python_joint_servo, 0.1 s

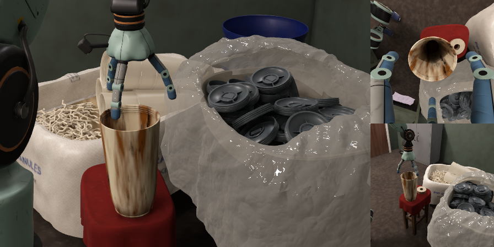R joints -16 32 93 -5 43 12, 497 145 747, 1 -1 -100, 99 14 1, 142, tips 0 -82 147, 71 41 147, -71 41 147. Torso joints 134. Camera -340 -392 1184, 80 40 -45, 45 -89 1
arm.servo_j([-0.277, 0.567, 1.624, -0.092, 0.748, 0.201])
arm.gripper.move(0.142)
arm.move_thumb(0.000, -0.082, 0.147)
arm.move_index(0.071, 0.041, 0.147)
arm.move_middle(-0.071, 0.041, 0.147)
torso.move(0.134)

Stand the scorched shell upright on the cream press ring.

arm.servo_j([-0.295, 0.572, 1.626, -0.100, 0.742, 0.286])
